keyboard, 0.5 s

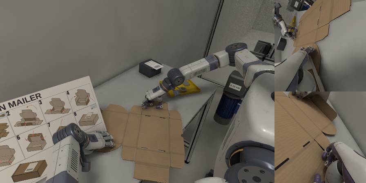R 123 676 805, -2 100 0, -99 -2 -12, 28, tips 16 16 107, 16 76 107, 6 43 74, -10 41 66, -22 39 59. L -136 670 496, -23 95 21, -81 -7 -59, 96, tips 15 36 106, 24 -133 105, 4 -131 108, -12 -131 104, -31 -125 83. Base. Camera 675, 4 57 82, 100 -7 0

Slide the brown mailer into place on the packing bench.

R> a17 w31 k1 q2 z3 index -1 2 0 L> a6 w23 q2 index -2 3 1 middle -1 0 0 ring -1 0 1
